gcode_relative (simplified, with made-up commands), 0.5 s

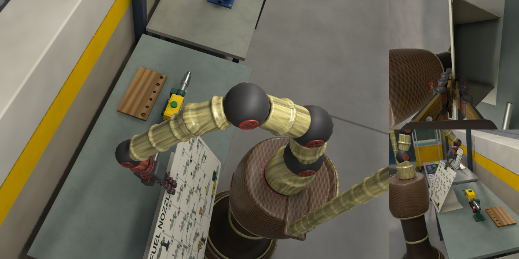R 437 152 344, -50 -2 -86, 86 2 -50, 2. Base. Camera 376 526 1556, 2 -46 -89, -97 -23 9

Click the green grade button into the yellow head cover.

G91 G1 X58.9 Y29.4 Z18.2 A0.1 B2.1 C2.6 S0.0
